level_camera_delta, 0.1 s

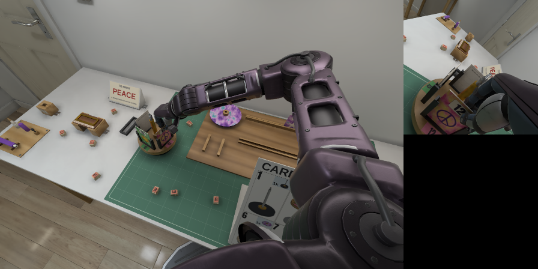R -130 503 400, -8 100 4, -85 -9 52, 0, tips 12 34 104, 20 45 105, 5 43 105, -9 35 48, -18 34 44. Base. Head -26 54. Camera 1427, 0 81 59, 100 0 0

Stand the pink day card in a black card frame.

R495500493500520500500t500506498i499498499m500496498r500500500l501499501 B500500500 E501500
